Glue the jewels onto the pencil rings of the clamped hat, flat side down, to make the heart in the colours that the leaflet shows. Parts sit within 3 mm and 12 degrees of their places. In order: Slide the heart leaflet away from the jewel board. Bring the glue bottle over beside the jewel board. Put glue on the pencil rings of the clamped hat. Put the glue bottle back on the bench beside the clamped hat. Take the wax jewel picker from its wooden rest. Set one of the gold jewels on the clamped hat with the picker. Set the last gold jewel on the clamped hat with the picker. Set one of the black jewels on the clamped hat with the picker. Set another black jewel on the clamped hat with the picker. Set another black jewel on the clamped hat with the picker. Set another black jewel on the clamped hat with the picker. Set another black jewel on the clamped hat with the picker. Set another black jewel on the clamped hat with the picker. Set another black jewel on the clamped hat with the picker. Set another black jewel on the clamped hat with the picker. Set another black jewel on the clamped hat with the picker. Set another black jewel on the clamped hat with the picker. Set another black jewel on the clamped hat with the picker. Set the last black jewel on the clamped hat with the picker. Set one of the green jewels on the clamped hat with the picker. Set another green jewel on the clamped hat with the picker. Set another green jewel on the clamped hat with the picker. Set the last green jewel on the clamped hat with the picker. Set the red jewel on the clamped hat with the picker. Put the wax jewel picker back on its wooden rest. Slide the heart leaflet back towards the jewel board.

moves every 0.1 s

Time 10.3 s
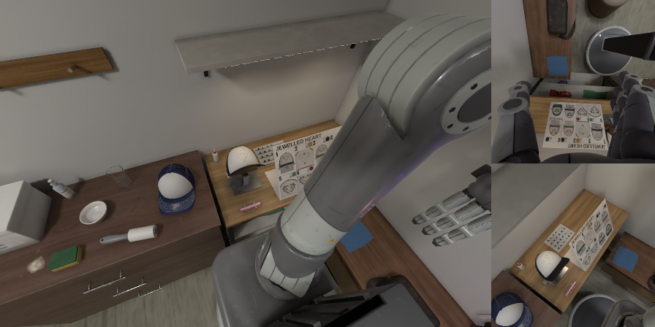C553 R640627299500600500407500462152t500408676i530590678m500590678r470590678e546528295

Rt500501500i500499500m500499500r500499500
R498500502500497499500t500509500i500491500m500491500r500491500
R495501505499491498500t500512500i500488500m500488500r500488500
R486502511497482497500t500511499i500489499m500489499r500489499
R476503520496473496500t500508499i500490499m500490499r500490499
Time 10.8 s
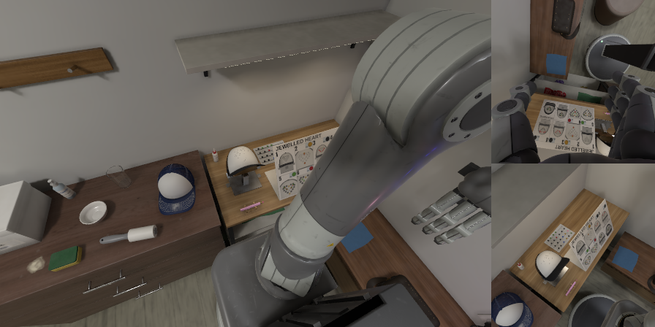C553 R636627303504600498417502444134t500420676i530577678m500577678r470577678e543526291

R466504529495465494500t500507500i500489500m500489500r500489500
R460505533494461494500t500507500i500488500m500488500r500488500
R459506534493459494500t500507500i500488500m500488500r500488500
R461506534491458495500t500507500i500488500m500488500r500488500
R462505533490458495500t500508499i500488500m500488500r500488500
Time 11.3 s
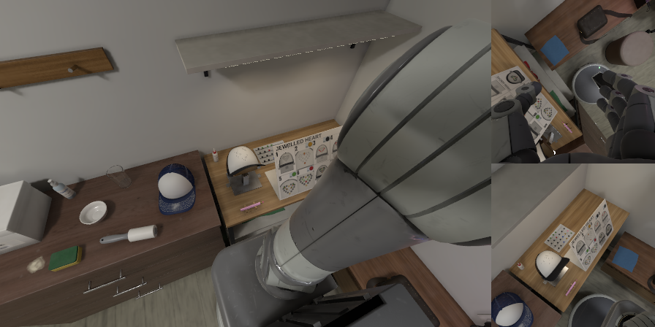C553 R615630321519598493480497402107t500429676i530560678m500560678r470560678e532523271

R462505532490459496500t500508499i500488500m500488500r500488500
R463505529489459496500t500509499i500488500m500488500r500488500
R464505529488459496500t500510500i500488500m500488500r500488500
R465506529487460496500t500511500i500488500m500488500r500488500
R466506528486460496500t500512500i500488500m500488500r500488500
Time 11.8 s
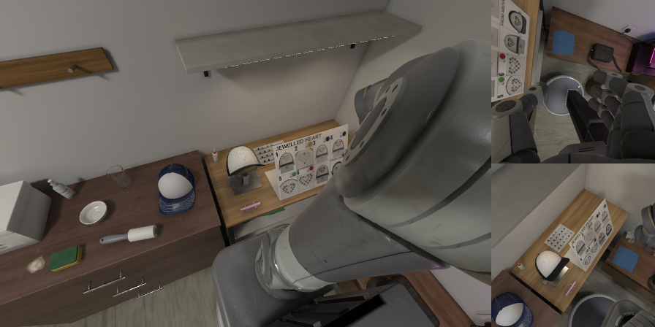C553 R596633337534593491553473420076t500442676i530542678m500542678r470542678e531523265

R466506527485460496500t500511500i500490500m500490500r500490500
R466506527484460497500t500512500i500495500m500495500r500495500
R466507527483461497500t500512500i500496500m500496500r500496500
R466507527482461496500t500512500i500498500m500498500r500498500
R467507527481462496500t500501500i500499500m500499500r500499500
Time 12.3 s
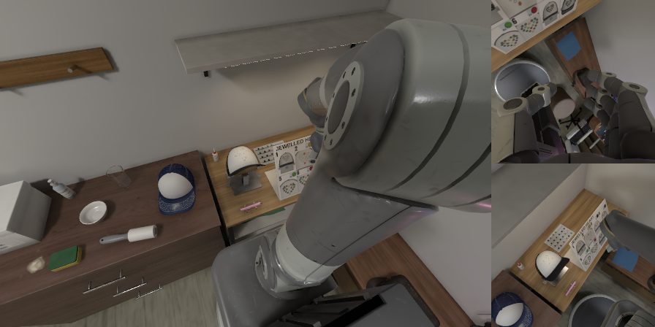C553 R577637352548587493587451490052t500458676i530534678m500534678r470534678e529523274

R467507527480463496500t500507499i500495499m500495499r500495499
R466508528479463495500t500504500i500499500m500499500r500499500
R465510528478463495500t500505500
R465510528476464495500t500502500i500501500m500501500r500501500
R466510529475465495500t500508498i500496499m500496499r500496499
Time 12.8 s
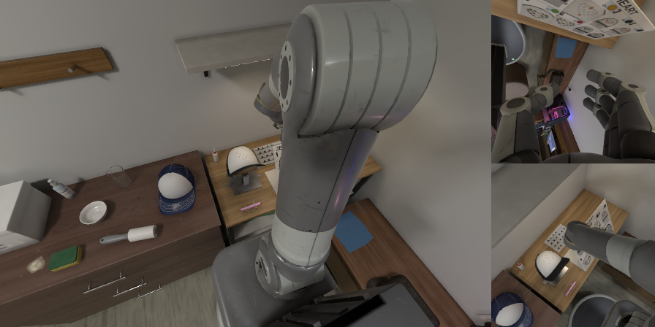C553 R559641367561579495561457567046t500463676i530532678m500532678r470532678e522525292

R465512530474466495500t500502500i500501500m500501500r500501500
R464514531473467495500
R463515532472468495500
R462517533471469495500
R462521535470470494500
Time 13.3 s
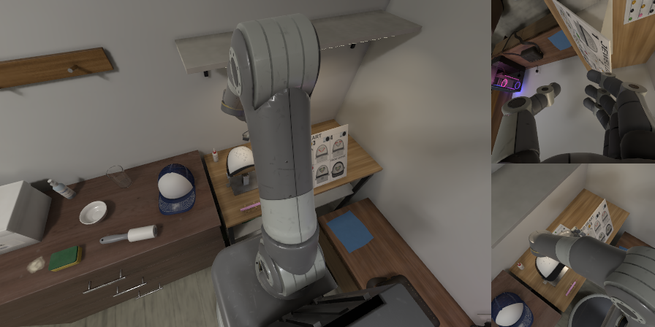C553 R539649385571570496504502600045t500465676i530533678m500533678r470533678e509534315

R462525537469471494500
R468526533472475495500
R478524525476481497500
R489518516483486498500
R497513509489491499500
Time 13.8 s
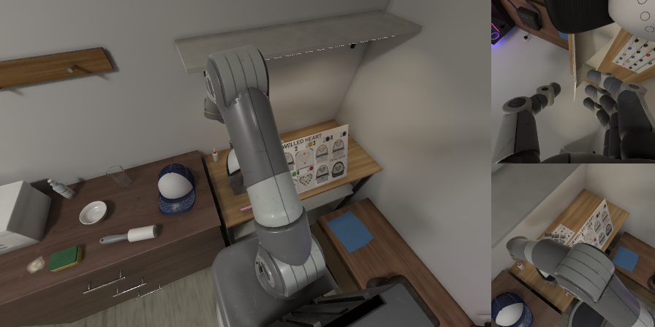C553 R526661399578562494470546584045t500465676i530533678m500533678r470533678e497551334

R501507503494495499500
R502503501
hold
hold
hold
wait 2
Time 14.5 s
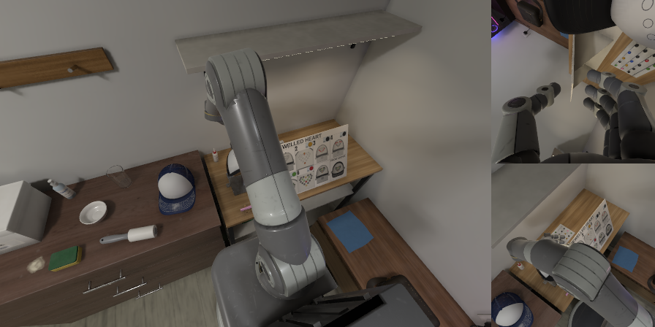C553 R527663400579561494468549581045t500465676i530533678m500533678r470533678e496553336

R506504499
R513510499
R519515499
R523517498
R524518498
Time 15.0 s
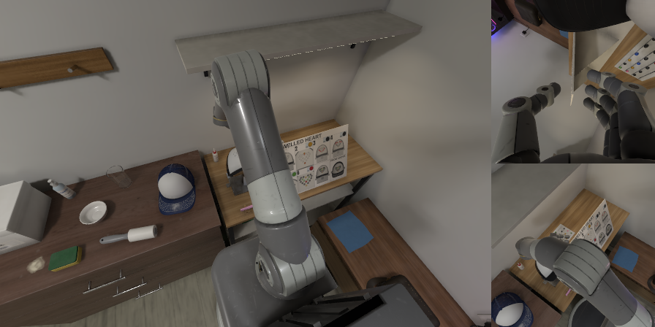C553 R536670399579561494469549581045t500465676i530533678m500533678r470533678e498554339

R522517498
R517513499
R511509499
R506504499
hold
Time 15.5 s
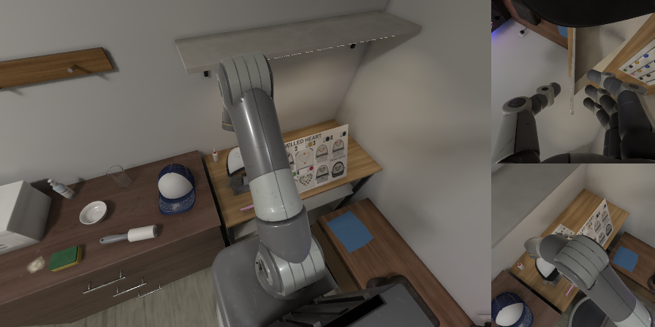C553 R542675398579561494468549581045t500465676i530533678m500533678r470533678e500556342

hold
Rt500503500i500496500m500496500r500496500
Rt500504500
Rt500504500i500495500m500495500r500495500
Rt500504500i500496500m500496500r500496500
Rt500504500i500496500m500496500r500496500
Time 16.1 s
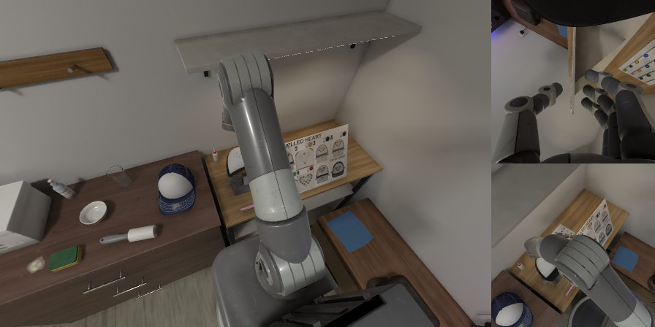C553 R542675398579561494468549581036t500468675i530528678m500528678r470528678e500556342

Rt500504500i500496500m500496500r500496500
Rt500504500i500496500m500496500r500496500
Rt500504500i500496500m500496500r500496500
Rt500504500i500496500m500496500r500496500
Rt500504500i500496500m500496500r500496500
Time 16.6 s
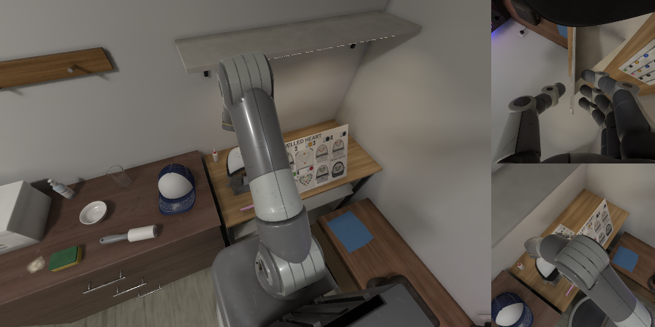C553 R542675398579561494468549581025t500474675i530522678m500522678r470522678e500556342

Rt500504500i500496500m500496500r500496500
Rt500504500i500496500m500496500r500496500
Rt500504500i500496500m500496500r500496500
Rt500504500i500496500m500496500r500496500
Rt500504500i500496500m500496500r500496500
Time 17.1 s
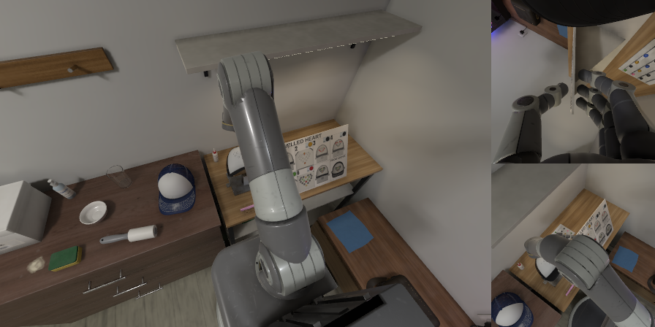C553 R542675398579561494468549581014t500479675i530517678m500517678r470517678e500556342

Rt500504500i500496500m500496500r500496500
Rt500504500i500496500m500496500r500496500
Rt500504500i500496500m500496500r500496500
Rt500504500i500496500m500495500r500495500
Rt500504500i500495500m500495500r500495500
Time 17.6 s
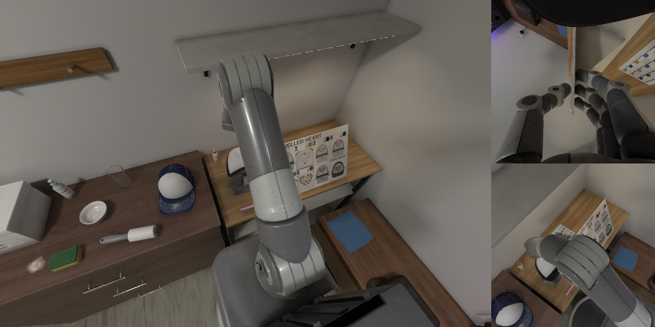C553 R542675398579561494468549581003t500485675i530511678m500511678r470511678e500556342

Rt500504500i500495500m500495500r500495500
Rt500501500i500500499m500500499r500500499
Rt500503498i500500499m500499499r500499499
Rt500506497i500499498m500498498r500498498
Ri500498499
Ri500497499m500497499r500496499
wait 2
R505499502r500497499
R511498505
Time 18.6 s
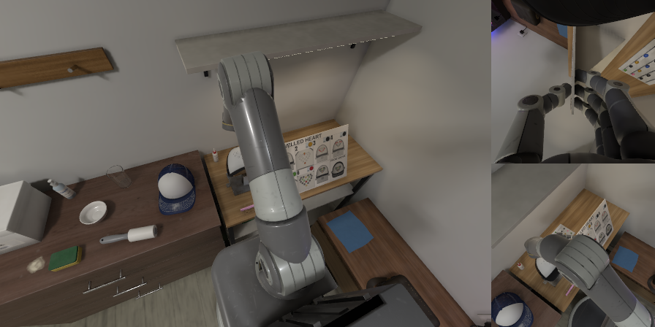C553 R543675399579561494468549581000t500486675i530509677m500509678r470509678e501556342

R519498507
R524499509
R529499511
R531500512
R531500511
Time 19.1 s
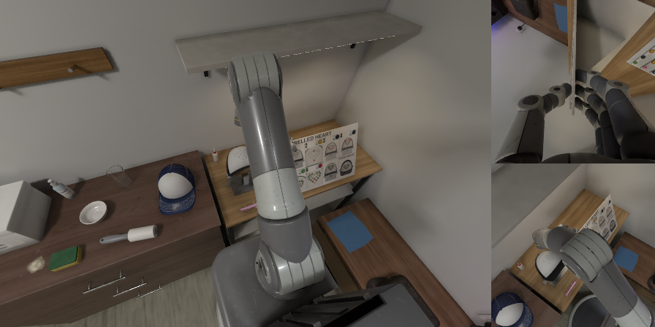C553 R557675404579561494469549581000t500486675i530509677m500509678r470509678e506557344

R531499511e516503506
R531499512
R531500512
R530500512
R531499511
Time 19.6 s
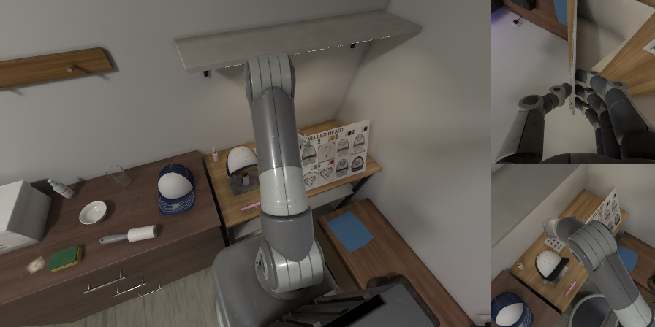C553 R574674410579561494468549581000t500486675i530509677m500509678r470509678e514559348

R531499511
R531500511
R529499511
R526499510
R520500507
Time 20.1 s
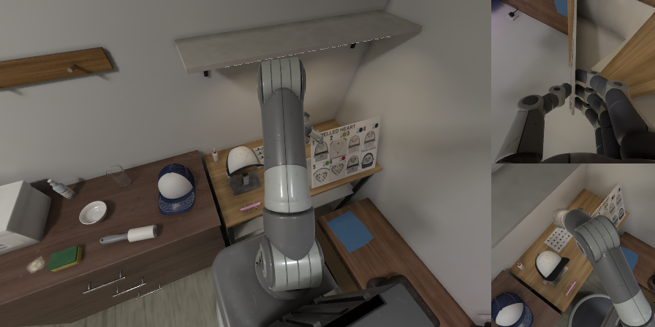C553 R590674417579561494468549581000t500486675i530509677m500509678r470509678e521563352

R514500505
R506500503
R501501501
Ri500498500
hold
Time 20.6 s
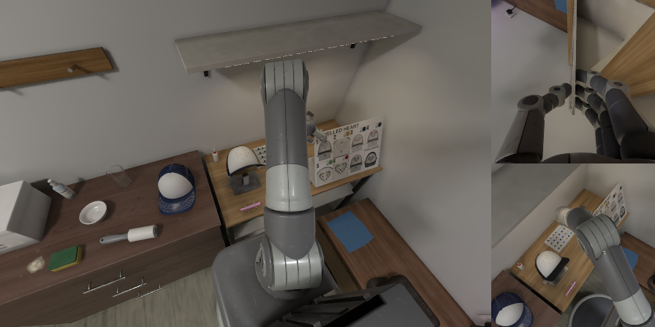C553 R594675418579561494468549581000t500486675i530510678m500509678r470509678e522564353

hold
Rt500503499i500499499m500498499r500498499
Rt500499500i500500499m500499500r500499500
Rt500498500i500501500m500502500r500502500
Rt500497500i500503500m500503500r500503500
Rt500496500i500504500m500505500r500505500
Rt500492500i500509500m500510500r500510500
Rt500489500i500513500m500513500r500514500
Rm500511500
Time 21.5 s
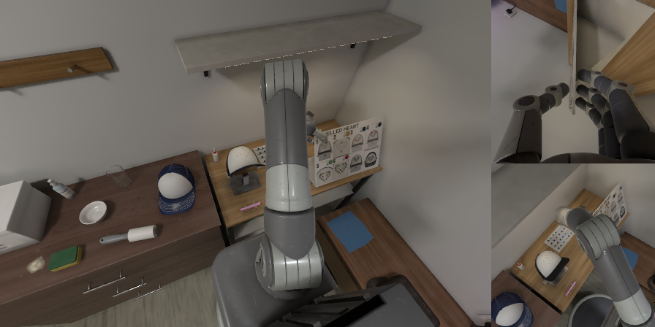C553 R594675418579561494468549581016t500479675i530518678m500519678r470518678e522564353

hold
hold
R498499500
R496497500
R490492500
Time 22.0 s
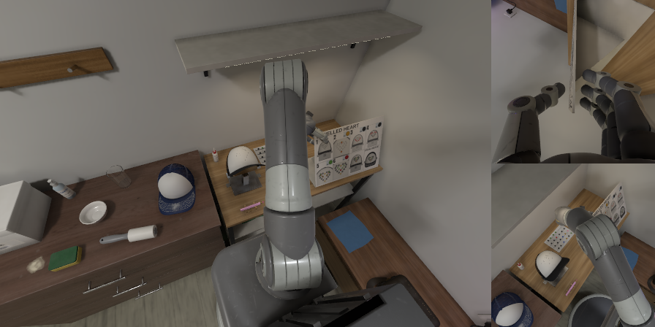C553 R593674418579561494468549581029t500473675i530525678m500525678r470526678e522564352

R484488501
R479484502t500491500i500509500m500509500r500509500
R476481502i500510500e494490492
R467480503504501502500
R455481504514504506500t500496500
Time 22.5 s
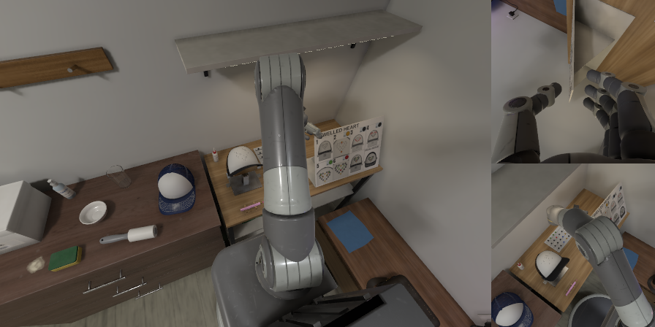C553 R580665419578562496468546583044t500465675i530533678m500533678r470533678e518558347

R444486505522506509500
R440493505525508511500
R440499505527510514500
R442501505528512517500
R443502504528514519500
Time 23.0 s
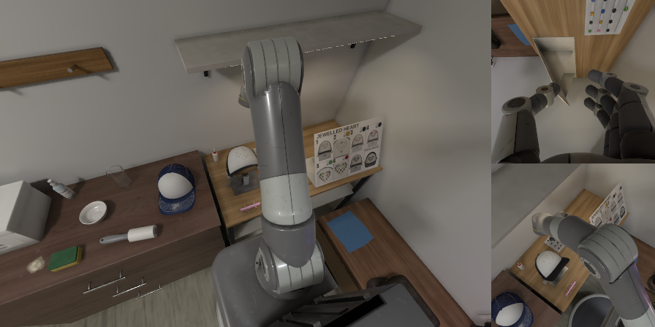C553 R548662422563576517479495598047t500464675i530535678m500534678r470534678e512547335

R446503504527516521500
R448505504526518523500
R449505503524520525500
R450506502521523526500
R450507503519525527500
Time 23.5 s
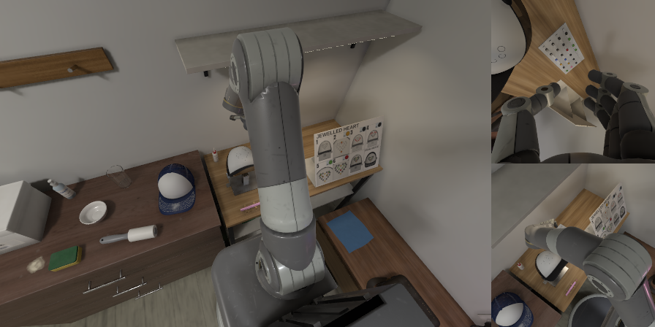C553 R518665425539584537526451583047t500464675i530535678m500534678r470534678e508541327

R450508504517527527500e494499497
R449509503514528527500
R448512502511530527500
R446514503509533527500
R445517504506534525500
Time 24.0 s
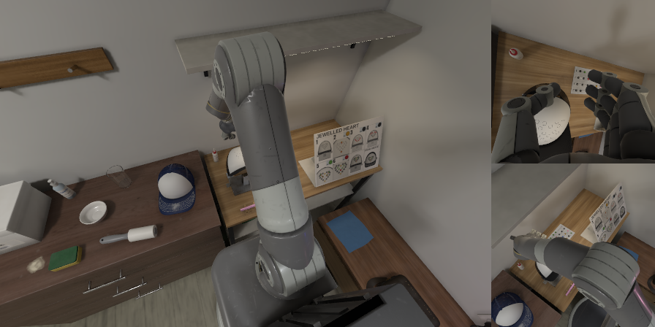C553 R489671426518588543585464537047t500464675i530535678m500534678r470535678e501544328

R445522503504533523500
R447529503503531520500
R450535503501529517500
R459540503500522513500e473532518
R472544503500514508500e477532517
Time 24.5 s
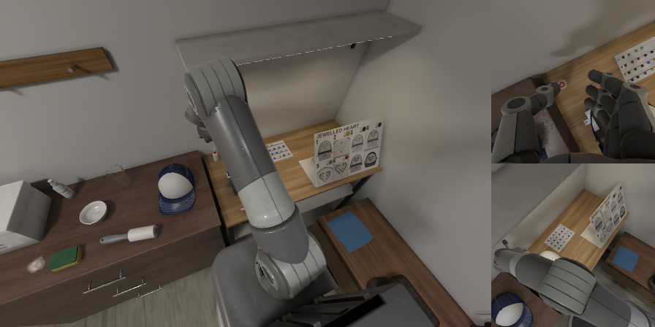C553 R461688428511592538598496482047t500464675i530535678m500534678r470534678e485558336

R484540502501507504500e482528513
R493530500
R498517500
R501507500
R501502500500500500500
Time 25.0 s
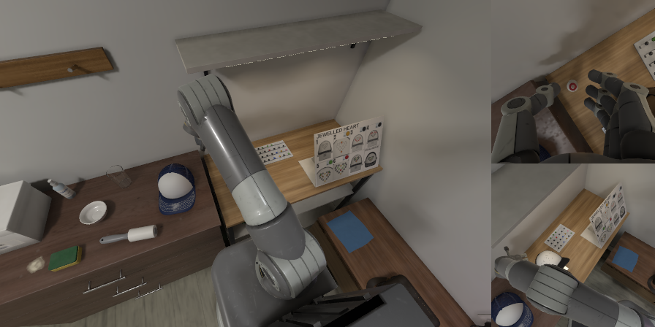C553 R456702429510592538597500476047t500464675i530535678m500534678r470534678e478567340

hold
hold
hold
hold
hold
R501506500
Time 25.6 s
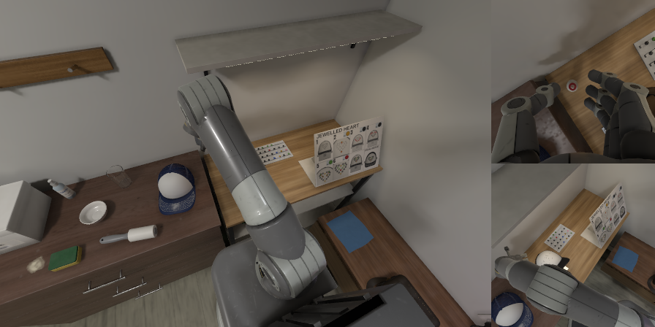C553 R456702429510592538597500476047t500464675i530535678m500534678r470534678e478567340

R502513501
R502521502
R502526502
R502527500
R500524500
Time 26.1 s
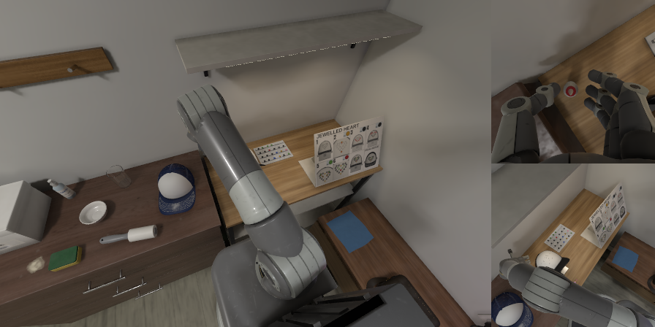C553 R457715429510592538597499476047t500464675i530535678m500534678r470534678e475575343

R499518499
R500512500e493509500
R501506500e494505499
hold
hold
Rt500503500i500496500m500496500r500496500
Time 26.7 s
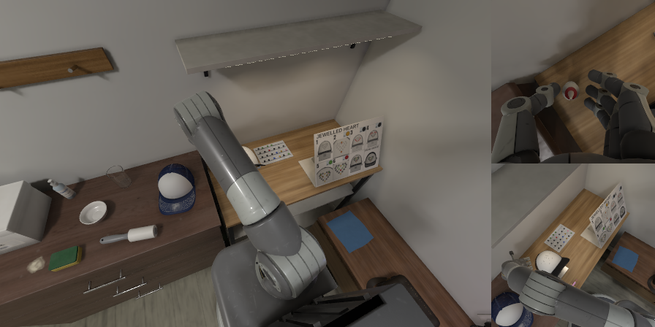C553 R457720429510592538597499476047t500464675i530535678m500534678r470534678e472580344

Rt500504500m500495500r500495500
Ri500496500r500495500
Rt500504500i500496500m500495500r500495500
Rt500504500i500496500m500495500r500495500
Rt500504500i500496500r500495500
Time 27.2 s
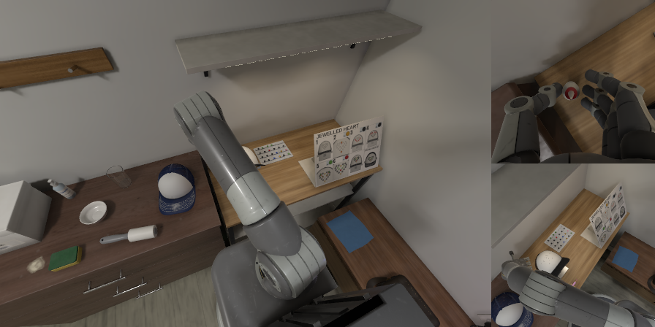C553 R457719429510592538597499476034t500469675i530529678m500527678r470527678e472580344

Rt500504500i500496500m500496500r500495500
Rt500504500i500496500m500496500r500495500
Rt500504500i500496500m500496500r500495500
Rt500504500i500496500m500495500r500495500
Rt500499500i500496500m500501500r500495500
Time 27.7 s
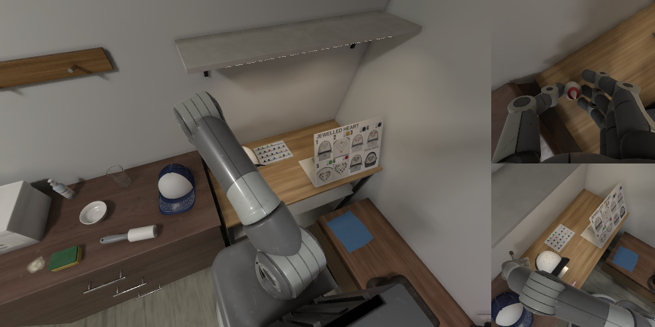C553 R457719429510592538597499476027t500473676i530523678m500523678r470520678e472580344

Ri500496500m500501500r500495500
R500500500i500496500r500495500
Rt500499500i500496500r500495500
Ri500496500r500495500
Ri500496500r500495500
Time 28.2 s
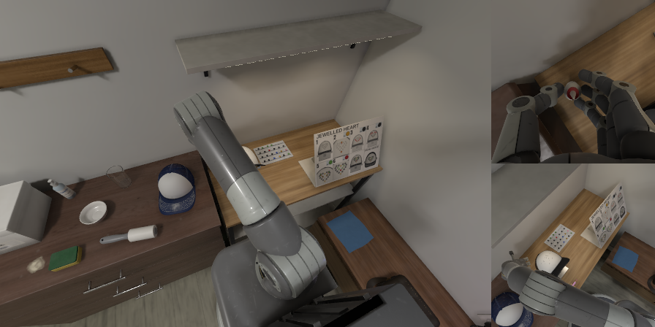C553 R457719429510592538597499476029t500471676i530517678m500524678r470513678e472580344

Ri500496500r500495500
Ri500496500r500495500
Ri500496500r500496500
Ri500496500
Ri500496500
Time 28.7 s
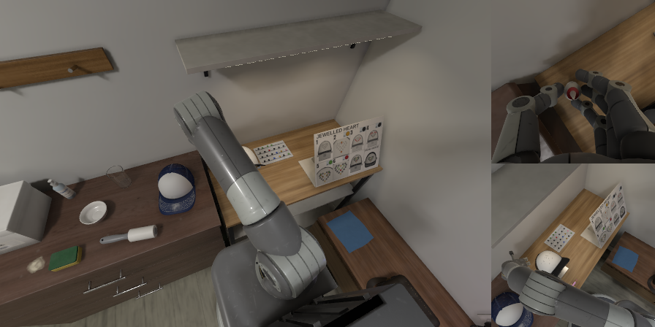C553 R457719429510592538597499476029t500471676i530512678m500524678r470507678e472580344

Ri500496500
Ri500496500
Rt500502500i500501500m500498500r500499500
Rt500505499i500500499m500496499r500497499
Rt500505500i500498500m500494500r500500499
Rt500501500i500500501m500499500r500499500
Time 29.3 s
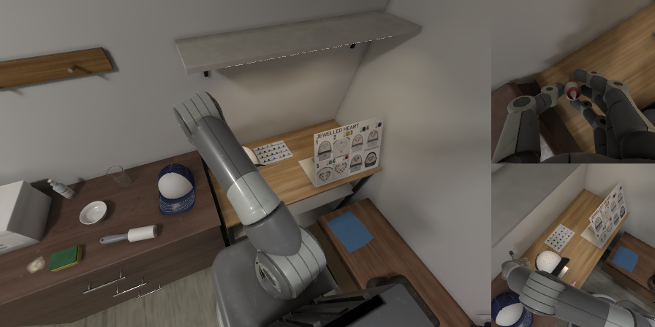C553 R457719429510592538597499476026t500473676i530509677m500523678r470505678e472580344

Rt500502499i500499500m500497499r500499500
Rt500505498i500498499m500496498r500497499
hold
Rt500506498i500498499m500495498r500497499
Rt500505499
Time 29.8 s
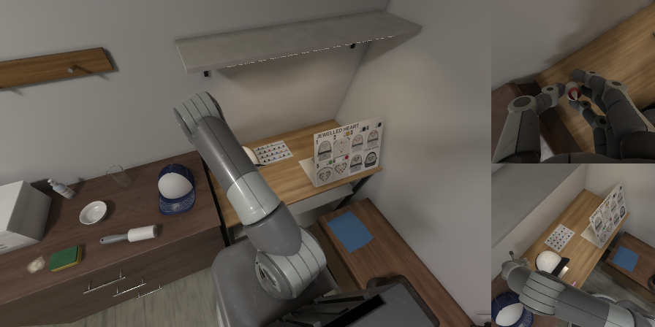C553 R457719429510592538597499476026t500474675i530507677m500523678r470503677e472580344

hold
Ri500499500m500494498
hold
Rm500493498
R500497500
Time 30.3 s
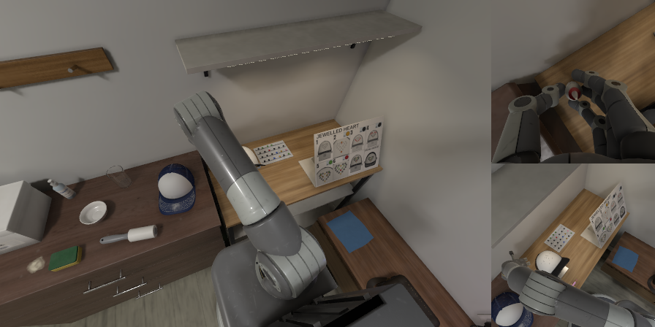C553 R457719429510592538597499476025t500475675i530506677m500524678r470502677e472580344

R500493500
R500488500
R500481500
R502468501501499500500
R505454503503499499500
